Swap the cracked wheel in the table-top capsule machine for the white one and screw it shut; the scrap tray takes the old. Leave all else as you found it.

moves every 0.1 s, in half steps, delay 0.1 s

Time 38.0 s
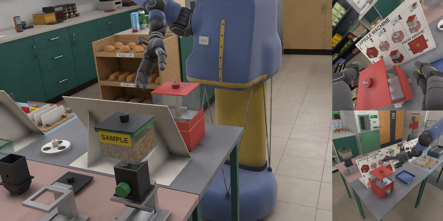C522 R482594592485562423435553555152t500411677i515586678m485587679e427476715

R592462492532476534500t500498500i500504500m500501500e616424455
R592488492537478536500i500502500e625436437
R579520488535480535500e620460419
R559542484530484532500e605484414
R532550482522488523500e570504425
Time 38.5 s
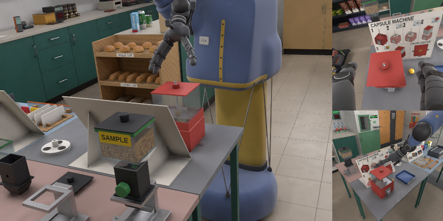C522 R503591589477576439413513548152t500408677i515591678m485591678e459461698

R513546483514492515500e540514441
R502532486
R499518489
R501508496
hold
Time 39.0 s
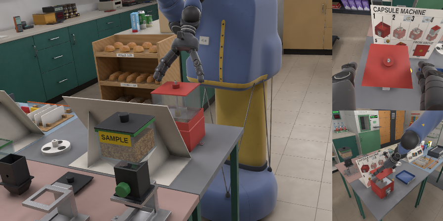C522 R505600586473579445410500544152t500408677i515591678m485591678e464464689

hold
hold
R501502496
R498508491499500502500
R494516486
